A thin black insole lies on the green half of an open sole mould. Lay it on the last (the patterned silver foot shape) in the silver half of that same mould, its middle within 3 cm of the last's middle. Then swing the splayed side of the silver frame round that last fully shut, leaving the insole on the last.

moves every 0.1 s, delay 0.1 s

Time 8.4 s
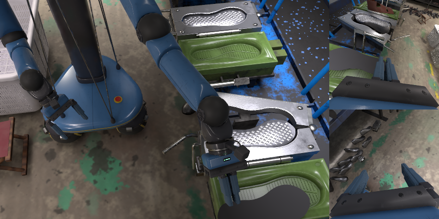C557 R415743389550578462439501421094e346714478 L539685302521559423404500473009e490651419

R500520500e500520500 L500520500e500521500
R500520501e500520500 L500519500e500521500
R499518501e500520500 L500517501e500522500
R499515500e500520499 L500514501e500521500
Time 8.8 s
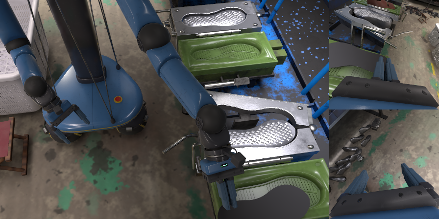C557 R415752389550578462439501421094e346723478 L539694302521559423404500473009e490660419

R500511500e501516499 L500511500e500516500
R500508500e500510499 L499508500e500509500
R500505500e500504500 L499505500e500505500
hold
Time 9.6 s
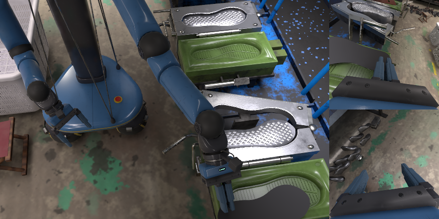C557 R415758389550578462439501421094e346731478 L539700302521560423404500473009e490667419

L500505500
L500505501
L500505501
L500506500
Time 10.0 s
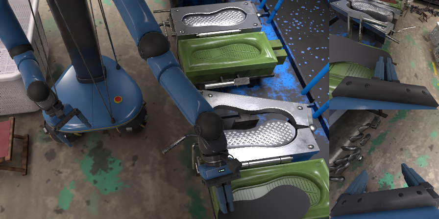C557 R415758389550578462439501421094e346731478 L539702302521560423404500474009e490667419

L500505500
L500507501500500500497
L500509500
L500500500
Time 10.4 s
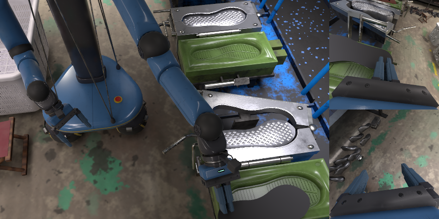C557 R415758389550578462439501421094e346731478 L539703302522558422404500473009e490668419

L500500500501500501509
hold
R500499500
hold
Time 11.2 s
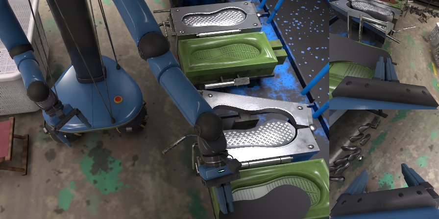C557 R415758389550578462439501421094e346731478 L539703302521559422404500473007e490668419

L498503511507503502500
L498503517510505503500
L497504521513506503500
L496504524515507503500
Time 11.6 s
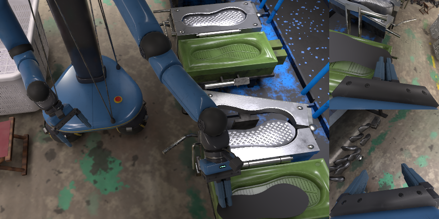C557 R415758389550578462439501421094e346731478 L538703307516568428402500479007e491668420

L496504525517507503500
L496504526517507503500
L496504525516507503500
L496504522514506502500
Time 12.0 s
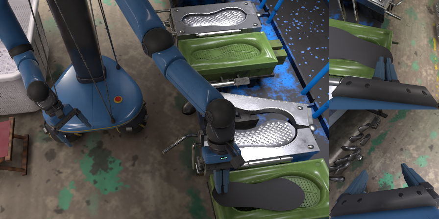C557 R415758389550578462439501421094e346731478 L537704318507583445401500489008e494664420

L497503518511504501500
L500498510505500501500
L505493502499496500500
L518492498495492499500
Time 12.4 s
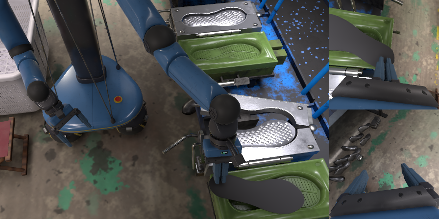C557 R415758389550578462439501421094e346731478 L537703324504589454400500492008e495661419

L528494497493489499500
L521496498495492499500
hold
L500499500499500500500
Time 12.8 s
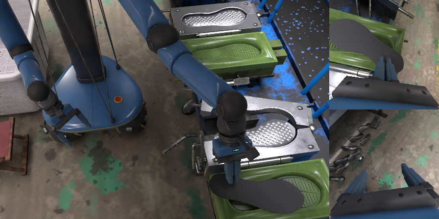C557 R415758389550578462439501421094e346731478 L545701323511585448402500480008e497661421

L499499500
hold
L501499499
L509499497495501499500
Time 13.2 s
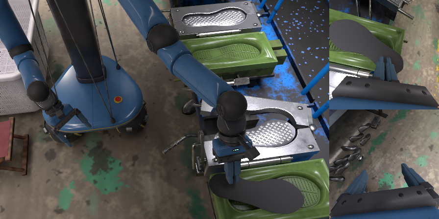C557 R415758389550578462439501421094e346731478 L545701322510585448402500480008e497661421

L516499494489503498500
L516502495490503498500
L512504497493501498500
L505506498
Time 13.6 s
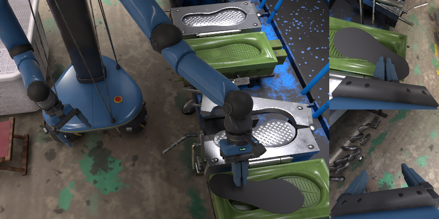C557 R415758389550578462439501421094e346731478 L551702320510577438401500483008e500663423

L501508499
L498505499500501500500
L494503499
L486503496502502501500
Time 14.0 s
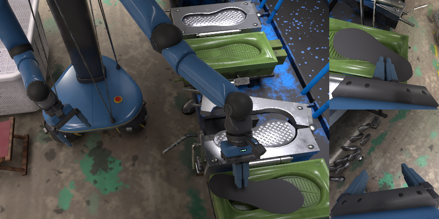C557 R415758389550578462439501421094e346731478 L551703320511576436401500484008e500663423

L477504494503504501500
L471504493504505501500
L468503493504505501500
L469504493504505501500
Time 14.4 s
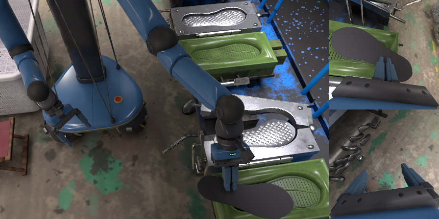C557 R415758389550578462439501421094e346731478 L541703317507578438401500489008e497665422

L473503493504504500500
L483498496
L491493498502502501522
L492490498501505501500
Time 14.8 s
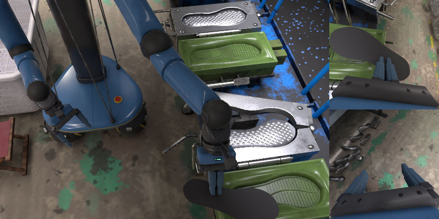C557 R415758389550578462439501421094e346731478 L532703315504581441400501494008e492666419

L488490497501508500500
L490494499501506500500
hold
L500500500
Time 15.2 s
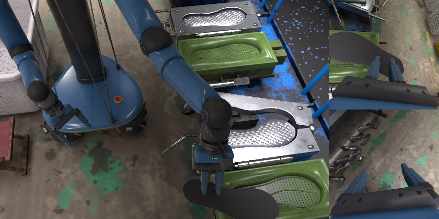C557 R415758389550578462439501421094e346731478 L528700314499582442400500502030e492663418

hold
hold
hold
hold
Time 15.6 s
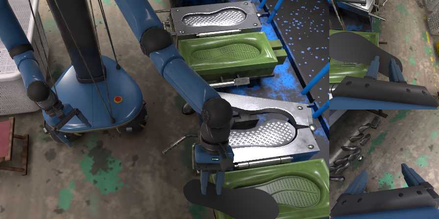C557 R415758389550578462439501421094e346731478 L529700314499582442400500502030e492662418

hold
hold
hold
hold
L498501500502507493500
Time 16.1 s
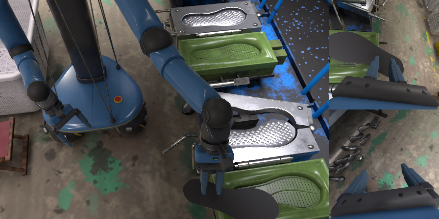C557 R415758389550578462439501421094e346731478 L529700314499582442400500502030e492662418

L496502501505515486500
L494499501507521479500
L494497501509527474500
L493497502511532471500
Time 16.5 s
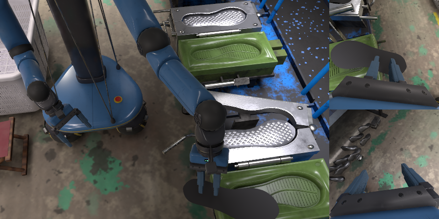C557 R415758389550578462439501421094e346731478 L527700314506585448407523528030e490661417

L494496503513534469540
L494492503515535469540
L494487502517535469540
L494492502518535471540
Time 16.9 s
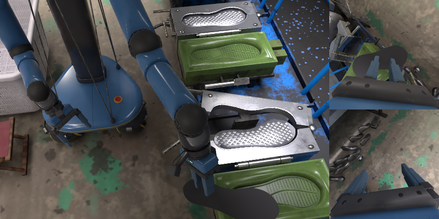C557 R415758389550578462439501421094e346731478 L524697315523588459453547575030e484660414

L494500502519534473540
L495506503519531475540
L495508502518528477535
L496510502516523481500
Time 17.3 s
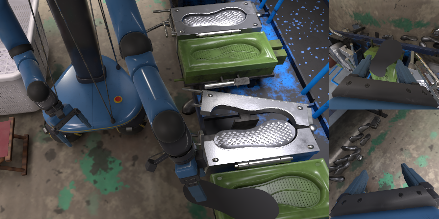C557 R415758389550578462439501421094e346731478 L522698317540585468513530595070e477661411

L497511502513517486500
L498507501507509493500
L499502500502503498500
hold
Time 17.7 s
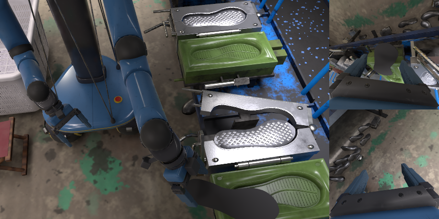C557 R415758389550578462439501421094e346731478 L521701317549582471537511592092e473664411

hold
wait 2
L501508500
L501516500
L501520501
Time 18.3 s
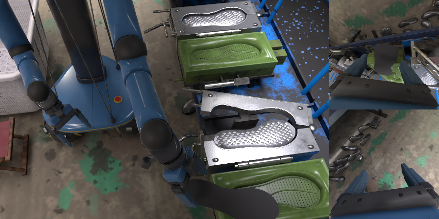C557 R415758389550578462439501421094e346731478 L521703317548582471538511592092e473664411

L500517500
L500510500
L500502500
hold
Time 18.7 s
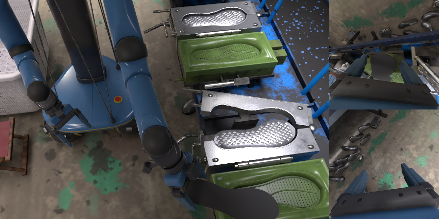C557 R415758389550578462439501421094e346731478 L521710317549582471537511592092e473665411

L500499501500500500460
L500500500500500500460
L500500500500500500460
hold
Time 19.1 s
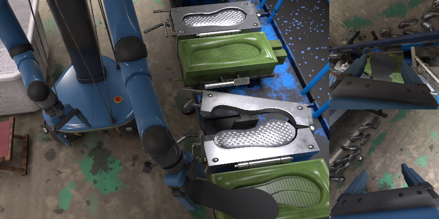C557 R415758389550578462439501421094e346731478 L521710317549582471537511592092e473666411

hold
L500499500500500500465
hold
hold
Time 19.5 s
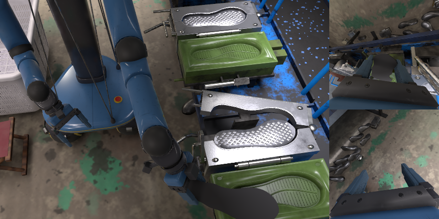C557 R415758389550578462439501421094e346731478 L521710317549582471537511592055e473665411

L500500501500500500496
hold
hold
L500500500
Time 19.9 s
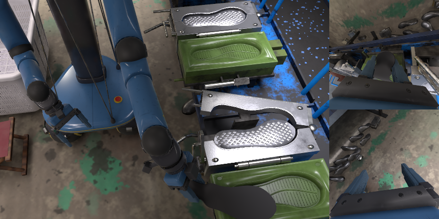C557 R415758389550578462439501421094e346731478 L521710317549582471538511592045e473666412

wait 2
L500499500
R500497500 L500497500
R500492500e500492500 L500492500e500491500
R500487500e500485500 L500487500e500484500
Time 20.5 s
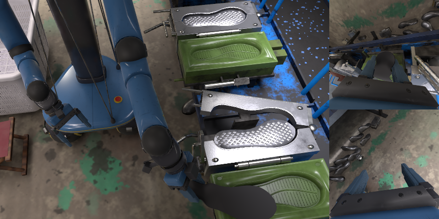C557 R415757389550578462439501421094e346731478 L521709317549582471538511592045e473666411

R500500500e500499500 L500500501e500499500
Re500509500 Le500510500
hold
hold
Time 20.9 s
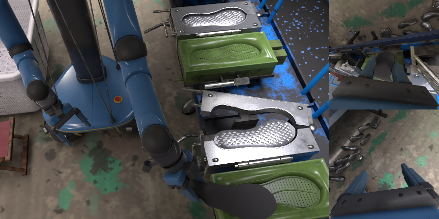C557 R415757389550578462439501421094e346730478 L521709317549582471537511592045e472665412

R500500501
hold
R500498500 L500498500
R500494500e500495500 L500494500e500493500
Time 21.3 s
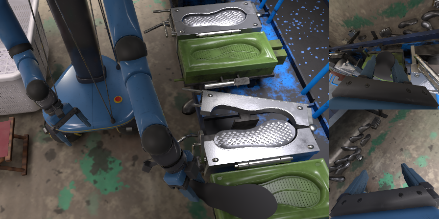C557 R415757389550578462439501421094e346730478 L521708317549582471538511592045e472665412

R500488500e500488500 L500488500e500487500
R500483500e500483500 L500483500e500482500
R500479501e500481500 L500479501e500480500
R500475501e501479499 L500474501e500479500
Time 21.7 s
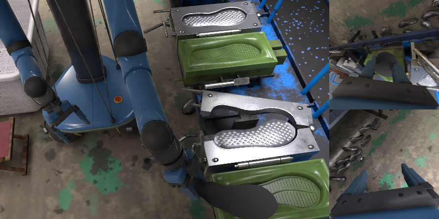C557 R415751389550578462439501421094e346725478 L521702317549582471537511592045e473660411

R500474500e501479499 L500474500e500478500
R500477500e501479499 L500477500e500479500
R500480500e500480500 L500480500e500480500
R500480500e500480500 L500480500e500480500
